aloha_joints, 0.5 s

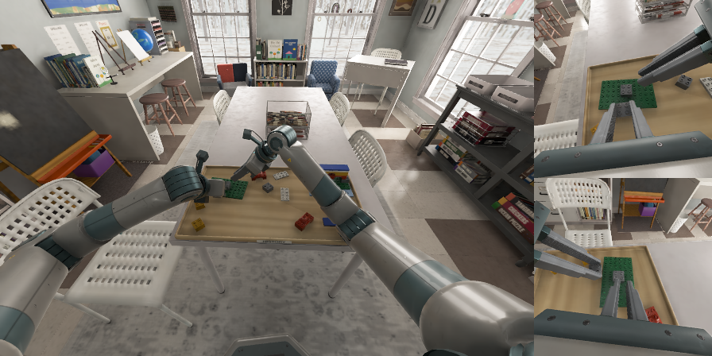R joints 49 10 -37 96 -127 86 -15, 684 61 78, 27 60 -75, 92 -40 1, 15. L joints 54 35 -61 126 -149 94 62, 631 131 61, 64 -10 -77, -16 -99 0, 30. Torso joints 576. Base. Camera 138 -7 571, 73 -7 -68, -9 -100 0
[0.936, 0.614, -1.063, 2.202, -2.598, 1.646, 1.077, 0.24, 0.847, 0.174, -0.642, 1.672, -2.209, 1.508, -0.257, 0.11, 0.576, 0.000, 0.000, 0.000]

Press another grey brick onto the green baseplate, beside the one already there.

[0.960, 0.635, -1.033, 2.128, -2.538, 1.571, 0.990, 0.16, 0.826, 0.205, -0.623, 1.738, -2.266, 1.515, -0.161, 0.38, 0.574, 0.000, 0.000, -0.001]
